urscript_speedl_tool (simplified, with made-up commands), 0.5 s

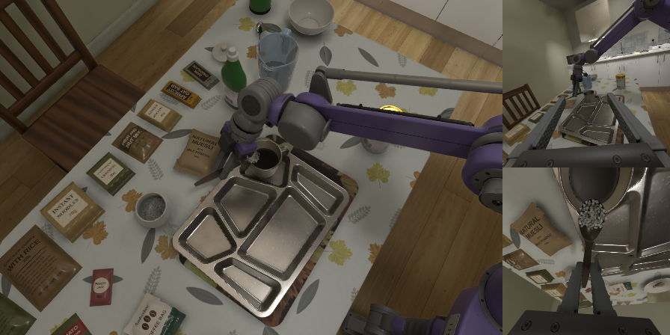R -65 781 343, -37 90 -24, 52 -2 -86, 15. L -22 619 -54, 17 7 98, 98 11 -17, 80. Camera 904, 1 91 41, 100 -1 0

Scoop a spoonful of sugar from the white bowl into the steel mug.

right: speedl(in_tool([0.032, 0.007, -0.017, -0.02, -0.02, -0.04]), a=5)
right: rq_move(255)
left: speedl(in_tool([0.000, 0.000, 0.000, 0.00, 0.00, 0.00]), a=5)
left: rq_move(0)
